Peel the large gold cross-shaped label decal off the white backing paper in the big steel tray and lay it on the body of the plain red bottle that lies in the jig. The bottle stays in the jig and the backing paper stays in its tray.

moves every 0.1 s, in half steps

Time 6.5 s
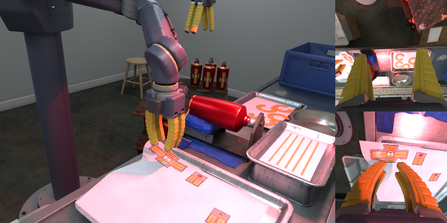C525 R502596401503600498578497438025e477509478 L535535512500600500560500580110e495492587

R471510559
R480524542500502500500
R487536527
R493538513
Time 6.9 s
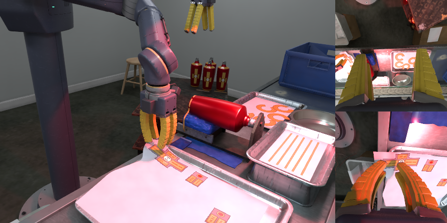C525 R498602409503600498577496437025e476511488 L535535512500600500561500580110e495492588

R496534504
R497530500500502500500
R499528501
R499522501
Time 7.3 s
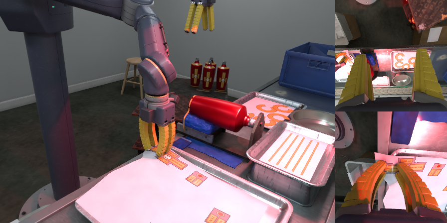C525 R497608409503600498577496436025e475516488 L535535512500600500561500580110e495492588

R499516501
R499516501
R499516501
hold
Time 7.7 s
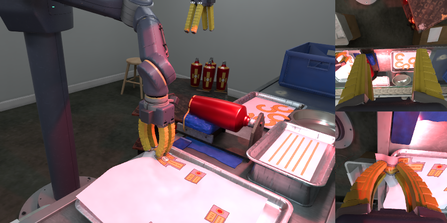C525 R497609409503600497577496436023e475516488 L535535512500600500560500580110e495492588

R499516501500498500497
hold
R501514501
hold
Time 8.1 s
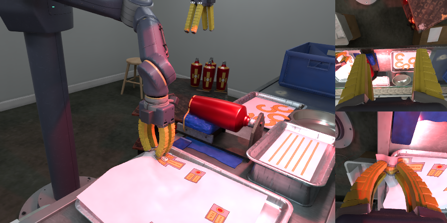C525 R497609409503600497577496436022e475517488 L535535512500600500561500580110e495492588

hold
hold
R500514500
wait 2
R500514500500500500490
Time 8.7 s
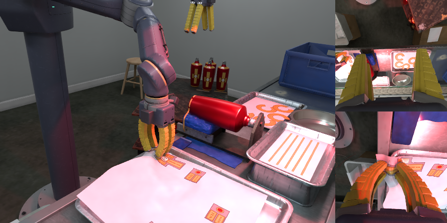C525 R497609409503600497577496436022e475517488 L535535512500600500560500580110e495492588

R500514500500500500490
R500512500503500500490
hold
hold
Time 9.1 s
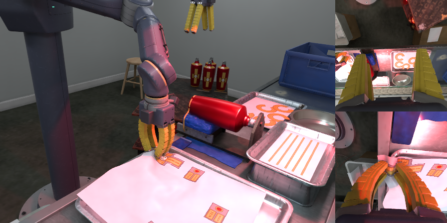C525 R497609409502600498577497436018e475517487 L535535512500600500561500580110e495492588

R501512501499500499490
R501514501499500499490
R501514501500498500492
R503514500501498499493
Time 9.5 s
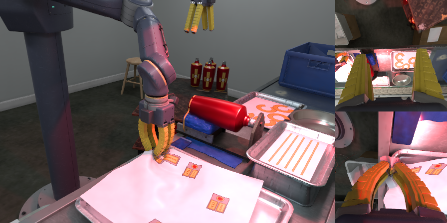C525 R497609410502600497577496436010e475517488 L535535512500600500561500580110e495492588

R503514500501500499493
R501514499501500499494
R501514499500500500494
R500512500500500500495
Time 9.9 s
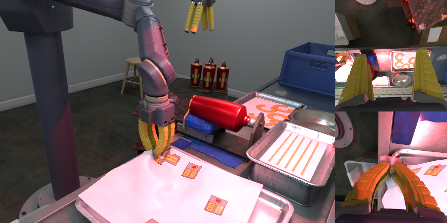C525 R497609409503600497577496437008e475517488 L535535513500600500560500580110e495492588

R501512501500502500495
R500510500
R500508500
R500506500
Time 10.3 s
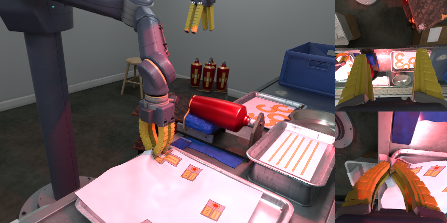C525 R497608409503600497577496436007e475516488 L535535512500600500561500580110e495492588

R501504501
R501504501
R501502499
R501504499501500499490
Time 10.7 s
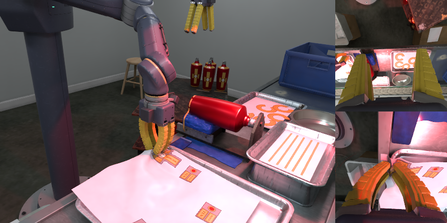C525 R497608410503600497577496436004e475516488 L535535512500600500561500580110e495492588

hold
hold
hold
hold
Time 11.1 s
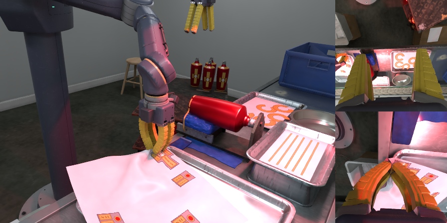C525 R497608410503600497577496436001e475516488 L535535512500600500560500580110e495492588

hold
hold
hold
hold
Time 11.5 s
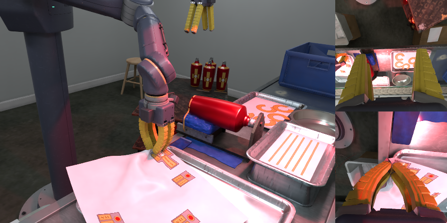C525 R497608410503600497577496436001e475516488 L535535512500600500560500580110e495492588

hold
hold
R500500500507498507500 L482518484487520490460
R500494500514498517500 L462536467475540480460
R499490501515500521500 L454546461472546474460
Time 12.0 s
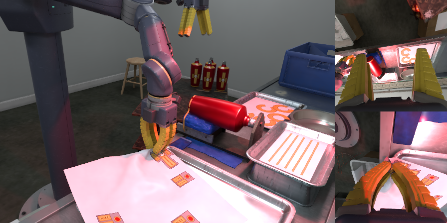C525 R497607410495600503577506436001e475515485 L530540508509599488574502567109e495500592

R499488501514500520500 L451546455474546473500
R497486506515500519500 L447550451474546470460e476620521
R496484507517500520500 L444556448476544467460e466628514
R496482507515500519500 L440562444478542463460
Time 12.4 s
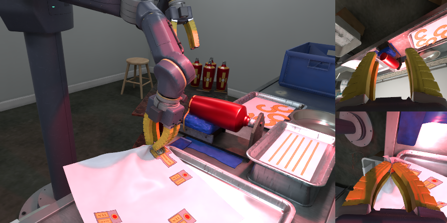C525 R496605411482598513575522438001e476512476 L520549499521592468590494543071e491525598

R496482510515500519500 L436564437479542461460
R496484513514500520500 L433566431481540460460
R496486513515500521500 L432570427482538456461
R494486514517500520500 L432574421484536454500
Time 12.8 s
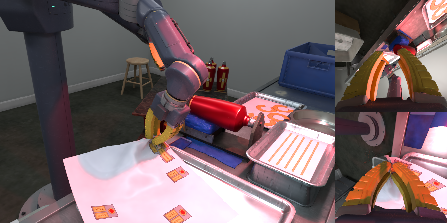C525 R495601414467591525570541442001e476510468 L503566483535575445593467514028e479550596

R494486514515500519500 L435574418484534452500
R494488514515500519500 L439572417487530449500
R494490514515500519500 L443570416488528447500
R494492511515502519500 L449568413490526446500
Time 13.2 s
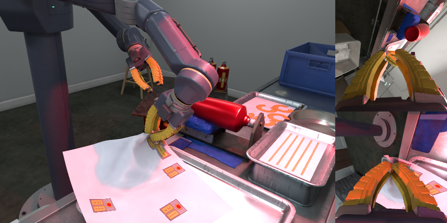C525 R494598417455582534563557447001e474510458 L490581465545554429576435499023e465568591

R494494514515502519500 L457564416488524445500
R496494513517500520500 L467556417490520443500e452538462
R496494510515500519500 L476548420491516442500e455532454
R496496504508500511500 L488540428494514445500e455528451
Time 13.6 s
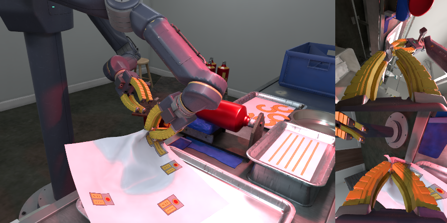C525 R493597419444571542554570454000e471514447 L483591447552528419543410496023e454576583

L498532435494510448500e453526448
L509522444494506450500e457520447
L515516446496504453500e474504444
L519512454496502459500e497486445
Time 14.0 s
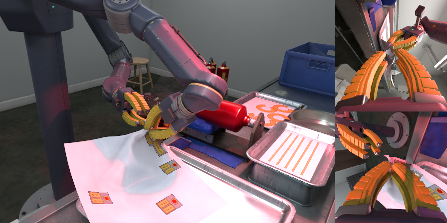C525 R493597419444571543554570454000e470514445 L485595435554505416508400499023e446580572

L515506472496502473500
L507500490
R500500500
hold
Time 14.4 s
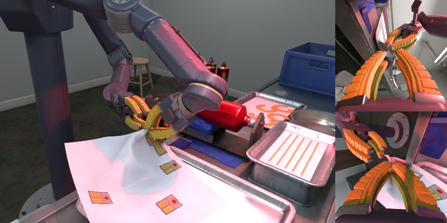C525 R493597419444571543554570454000e470514445 L486596433554500416500400500023e446578567

hold
hold
R501496507506506503500e494508491 L506496500500494497504
R501490513508512506500e492510480 L511494500499488496500
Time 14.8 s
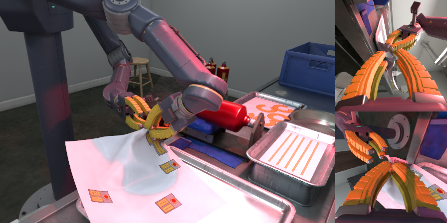C525 R493596420444570545553571454000e470515445 L486595433555499416499400500023e446579566

R501488516510514507500e490506476 L514492495496486496500
R503486517511514509500e489504474 L516494490496486496500
R501486516511514509500 L514496489496486496500
R501488513510512507500 L511496489496488496500
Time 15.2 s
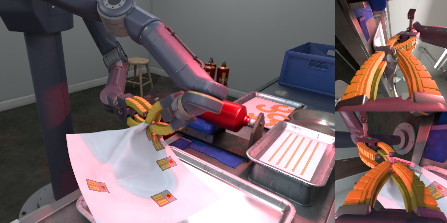C525 R494594423445563555544578455000e468516440 L489594431563495422496400503029e441579561

R500492508507508504500 L511498489497492497500
L513498487e509484478
L513500487e517480483
L509498489e516482485
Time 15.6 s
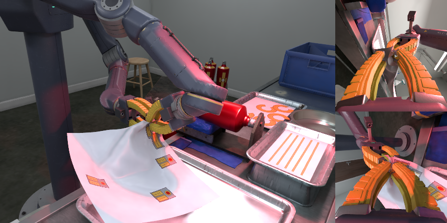C525 R494593424446560559541580455000e467516437 L492594429566493425495400504029e442577556

R500500500 L506500492e511486489
L506500494e511488492
hold
hold
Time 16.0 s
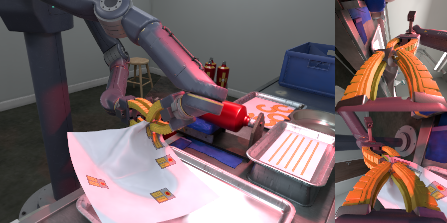C525 R494592424446560559541580455000e466517437 L493593428566493425495400505028e444575555

hold
hold
L501502499500500500471
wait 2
L501500499
